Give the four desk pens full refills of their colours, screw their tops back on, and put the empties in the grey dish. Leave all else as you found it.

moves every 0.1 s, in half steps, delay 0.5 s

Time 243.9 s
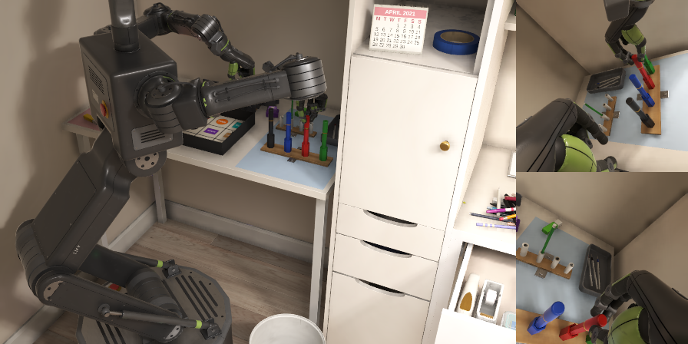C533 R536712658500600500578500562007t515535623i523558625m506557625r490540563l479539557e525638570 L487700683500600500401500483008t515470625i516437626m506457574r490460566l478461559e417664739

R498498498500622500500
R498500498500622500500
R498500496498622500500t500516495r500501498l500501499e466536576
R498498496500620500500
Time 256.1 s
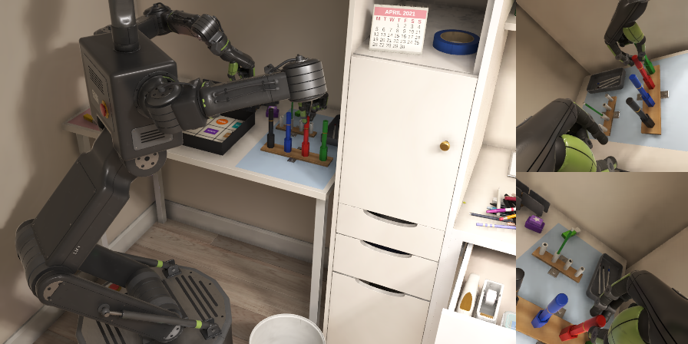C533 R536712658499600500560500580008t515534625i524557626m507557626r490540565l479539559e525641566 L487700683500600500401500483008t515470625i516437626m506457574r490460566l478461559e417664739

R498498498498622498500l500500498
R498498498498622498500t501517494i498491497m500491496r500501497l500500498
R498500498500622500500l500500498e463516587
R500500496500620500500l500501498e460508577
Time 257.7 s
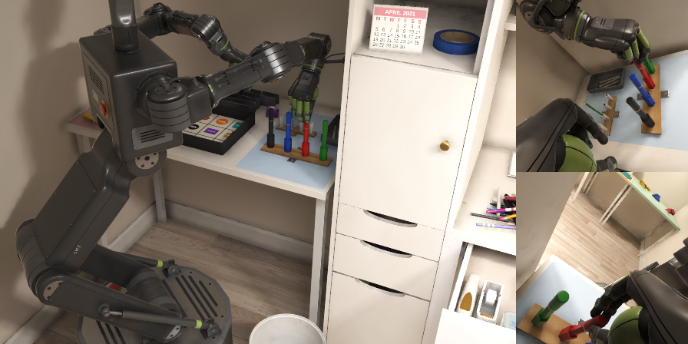C533 R536713658500600499454499411006t515535624i524556625m506556625r490542556l478541551e508652620 L487700684500600500401500483008t515470625i516437626m506457574r490460566l478461559e417664739

R499498494t500507498
hold
Rt500507498m500497498
Ri499497499
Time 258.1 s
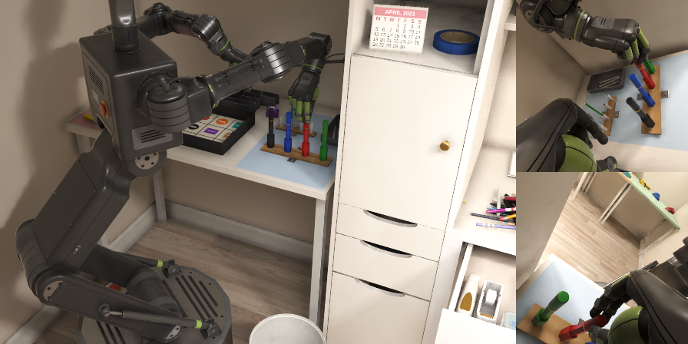C533 R537713658500600500454500411006t515534624i524556625m506556625r490543556l478541551e508652620 L487700684500600500401500483008t515470625i516437626m506457574r490460566l478461559e417664739

Rr500500501
R498498496500498500500t500505499i499498499m500497499
R498498496500490500500t500501500i500499500m500499500r500500499
R498500496500472500500t500498500i500501500m500501500r500500499
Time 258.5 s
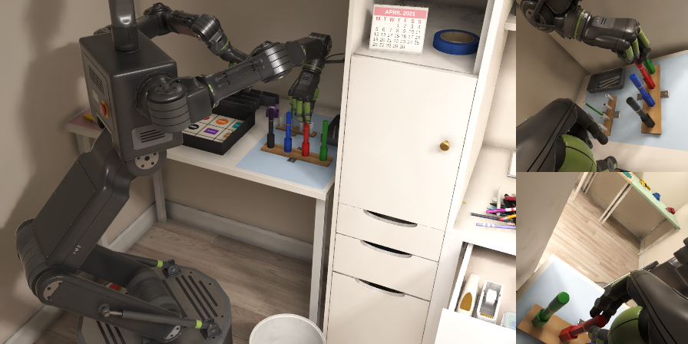C533 R537713658500600500454500411007t515534624i524556625m506556625r490543556l478541551e508652620 L487700684500600500401500483008t515470625i516437626m506457574r490460566l478461559e417664739

R497500494500432502500t500497500i500503500m500504500e518488478
R500500496500396502500t500494500i500508500m500509500r500500501l500500501e531490456
R502496498502382500500t500494500i500508500r500500503l500499503e534480448
R500496498502380498500t500498500i500505500r500499503e532470442
R498496498500380498500m500501500r500498506l501498505
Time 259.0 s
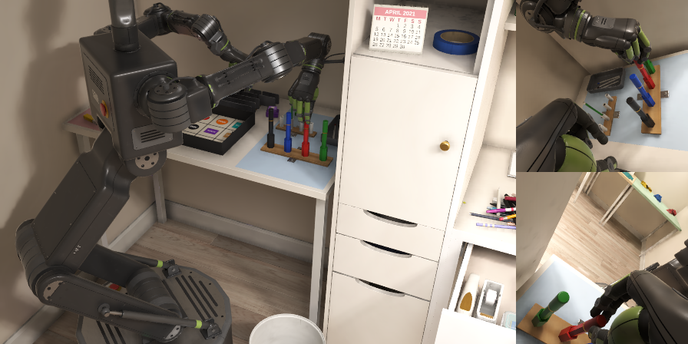C533 R537713658500600500459500409009t515533625i524557626m506557625r490542556l478541551e508650619 L487700684500600500401500483008t515470625i516437626m506457574r490460566l478461559e417664739

R498496498500380500500r500500504l500500503
R498498498500380500500t500501500r500500504l500500503
R498500498500380500500l500500502
R498500496500380500500r499500502
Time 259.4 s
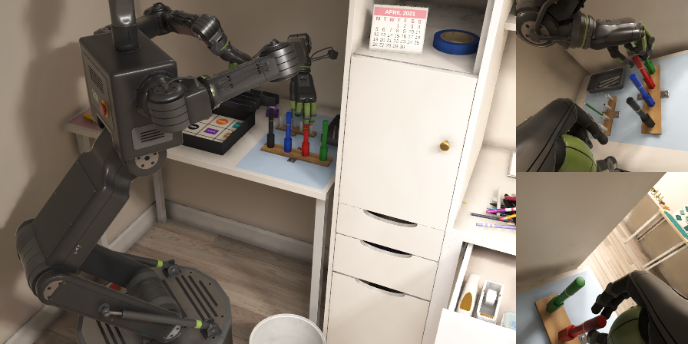C533 R537713658500600500533500405023t515527625i524565625m506565625r490542558l478541553e515646608 L487700684500600500401500483008t515470625i516437626m506457574r490460566l478461559e417665739

R498498496500380502500r500500502l500500501
R498498496500380502500l500500501
R498498496500386500500r500499501e510504406
R500498498502402500500
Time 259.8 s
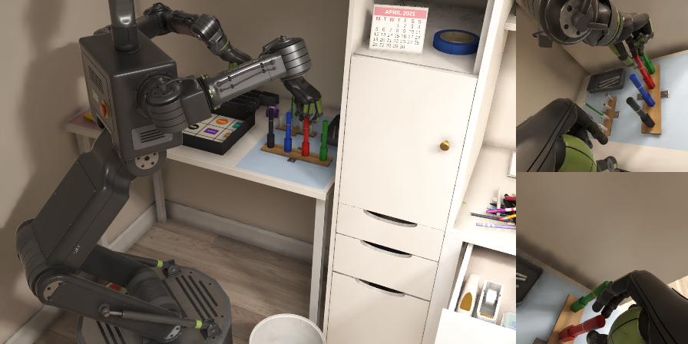C533 R537713658500600500594500467022t515528625i524565625m506566625r490541563l478540557e521638592 L487700684500600500401500483008t515470625i516437626m506457574r490460566l478461559e417664739

R500498498502420502500
R500500498500430502500
R502498500502456500500l501499501
R502498500502482500500
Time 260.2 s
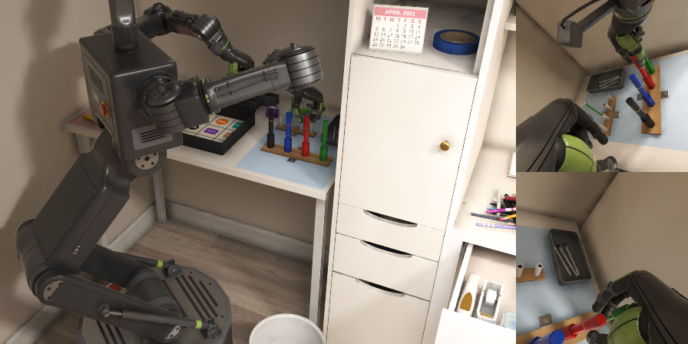C533 R536712658500600499585500553022t515528625i524565625m506565625r490541566l478540559e525637571 L487700683500600500401500483008t515470625i516437626m506457574r490460566l478461559e417664739

hold
hold
R498498498
hold
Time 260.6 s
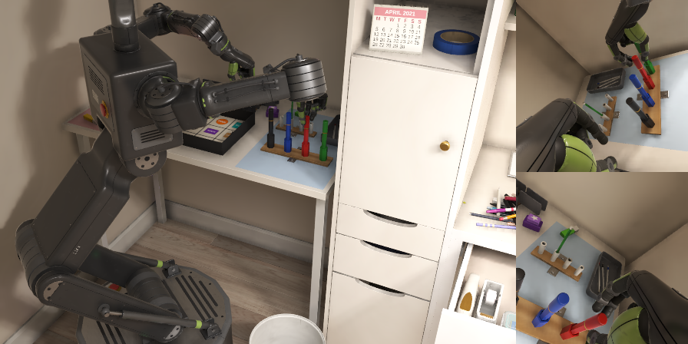C533 R536713658500600500542500591022t515528625i524565625m506565625r490540566l478540559e525639563 L487700683500600500401500483008t515470625i516437626m506457574r490460566l478461559e417664739

hold
R498498500
hold
hold
hold
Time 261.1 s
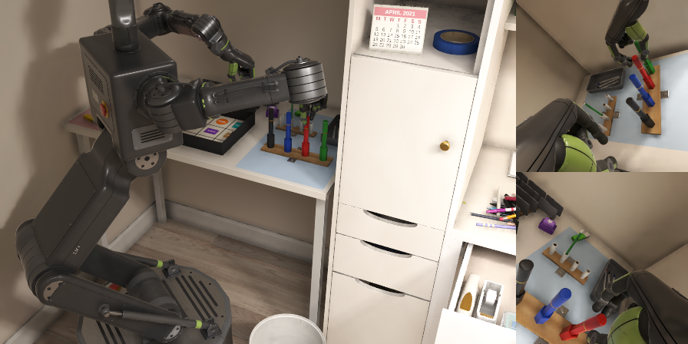C533 R536712658500600500539500592022t515528625i524565625m506565625r490540566l479539560e525639563 L487700683500600500401500483008t515470625i516437626m506457574r490460566l478461559e417664739

R498498500500502500500t500505500i500495500m500495500
R500496500500504500500
R500496500500506500500t500505500i500494500m500495500
R500496500500506500500t500501500i500499500m500499500
R498498500500506500500t501506498i499497499m500497499r500500499l500500499
R498498498500512500500t501513496i499493498m500494498r500500497l500500498
R496498496500540500500t502519494i498490497m499491496l501500497
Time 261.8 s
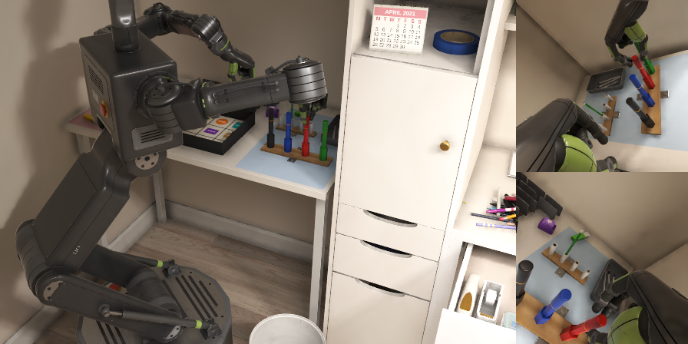C533 R536712658500600500541500591015t515532625i524562626m506562625r490540566l479539560e525639563 L487700683500600500401500483008t515470625i516437626m506457574r490460566l478461559e417664739

R498498498500570498500t502517494r500500497
R498498500500588498500m500492496r500500497l501501497
R498498500500604500500i499491497r500500497
R500498500500616500500t501516494r500500497l500500498
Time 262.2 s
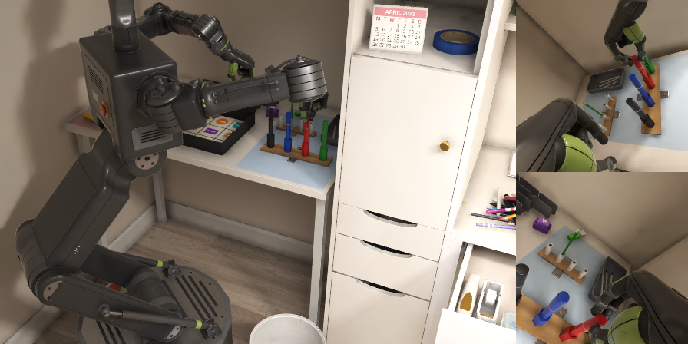C533 R536712658499600500546500589008t515536624i523559625m506559625r490540565l479539559e525639564 L487700683500600500401500483008t515470625i516437626m506457574r490460566l478461559e417664739

R500498500498622500500r500501497l500500498
R498498500498622500500
R496498498498622498500r500501498l500501498
R498498496498622500500
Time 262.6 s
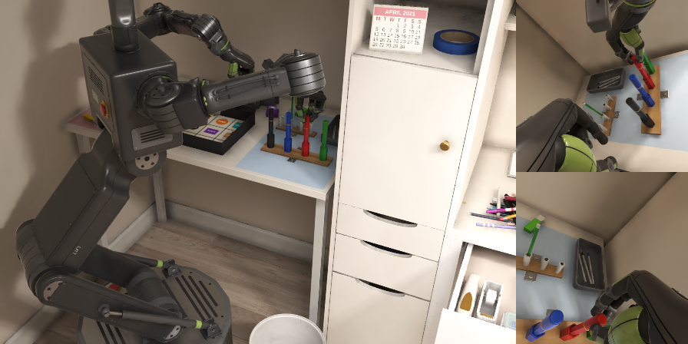C533 R536712658500600501589500546006t515537624i524558625m506558625r490540561l479540555e524637574 L487700683500600500401500483008t515470625i516437626m506457574r490460566l478461559e417664739

R498498498500622500500
R498500498500620500500t502516494r499501499l500501499e468536574
R498500498500620500500
R498498496500618500500e468536556
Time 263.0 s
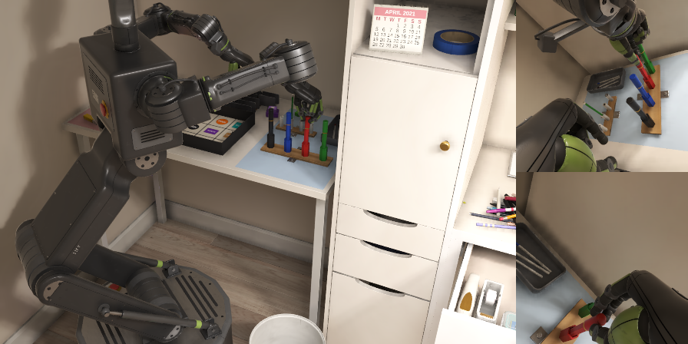C533 R537712658500600500591500459006t515537624i524558625m507558625r490541558l479540553e520640596 L487700684500600500401500483008t515470625i516437626m506457574r490460566l478461559e417664739

R497500494500610500500r500501499l500501499e467522548
R499500494500600500500e465510548
R500498496502566500500
R500496498502528500500
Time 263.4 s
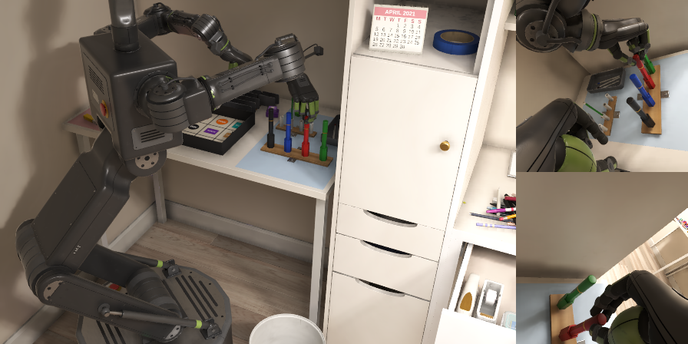C533 R536712658500600500524500403006t515537624i524557625m507558625r490542557l478541552e514648611 L487700684500600500401500483008t515470625i516437626m506457574r490460566l478461559e417664739

R500498496
hold
hold
hold
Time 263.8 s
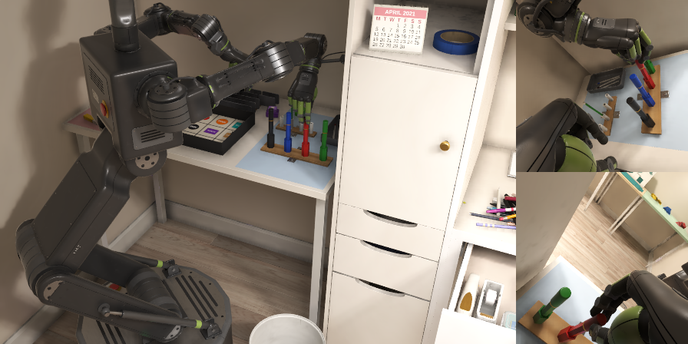C533 R536713658500600500457500410006t515536624i524557625m507558624r490543556l478542551e508651620 L487700684500600500401500483008t515470625i516437626m506457574r490460566l478461559e417664739

hold
hold
R499498494
hold
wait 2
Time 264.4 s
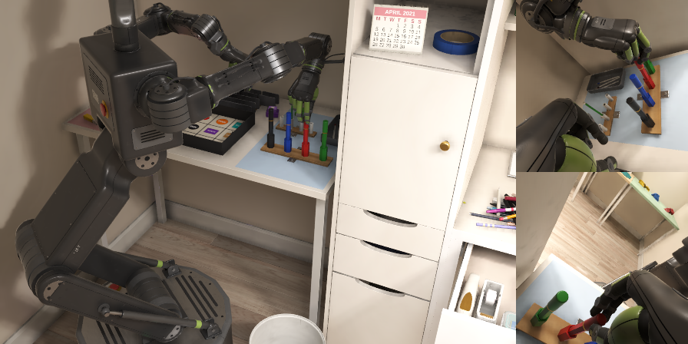C533 R536713658500600500454499411006t515536624i524557625m507558624r490543556l478542551e508652620 L487700684500600500401500483008t515470625i516437626m506457574r490460566l478461559e417664739

R500498496500492500500t501510496i499495498m499496498
R500498496500478500500t500502500i500499500m500499500
R499500494500440500500t500498500i500502500m500502500e514484480
R499500494500402500500t500496500i500504500m501504500e532488458
R500498498502382500500t500495500i500507500m500506500r500499502l500499501e536482446
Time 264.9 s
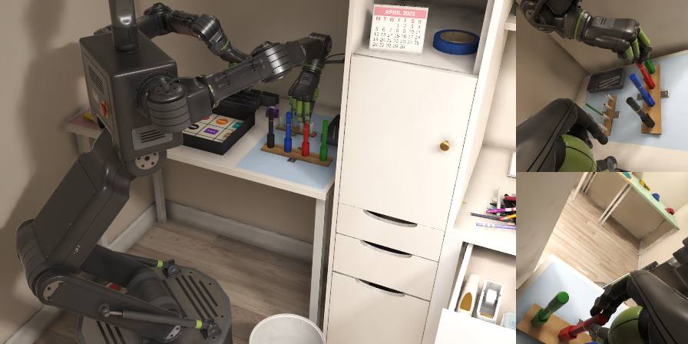C533 R536713658500600500454500411006t515536624i524557625m507558624r490543556l478542551e508652620 L487700684500600500401500483008t515470625i516437626m506457574r490460566l478461559e417664739

R500496498502380500500t499495500m500506500r500497503e534476444
R498496498500380498500m500503500r500498506l501498505
R498496498500380500500i499501500l501499503
R498498498500380500500m500500501r500500503l501499505
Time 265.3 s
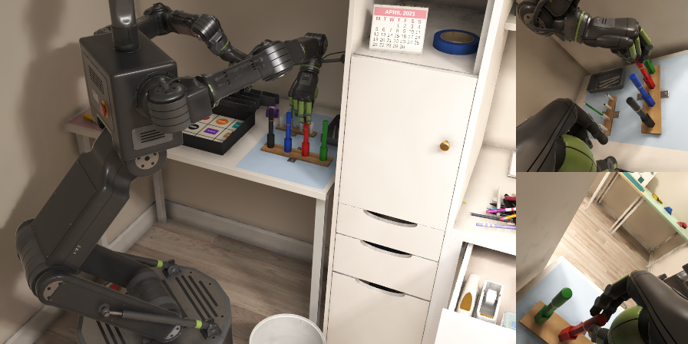C533 R537713657499600499484499401010t515534624i524559625m507559625r490543556l478542551e511649615 L487700684500600500401500483008t515470625i516437626m506457574r490460566l478461559e417664739

R498498498500380500500r500500502l500499504
R498498496500380500500r500500502l500499504
R498498496500380502500r500500502
R498500496500380502500r500500502
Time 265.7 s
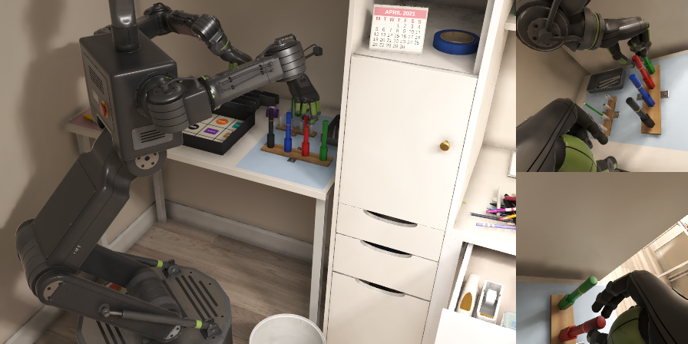C533 R537713658500600500567500426021t515529624i524565625m507565625r490540561l478540554e518642602 L487700683500600500401500483008t515470625i516437626m506457574r490460566l478461559e417664739

R498498496500384500500r500500502e511504402
R498498498502400500500l501500500
R500498498502416502500
R500500498500426502500
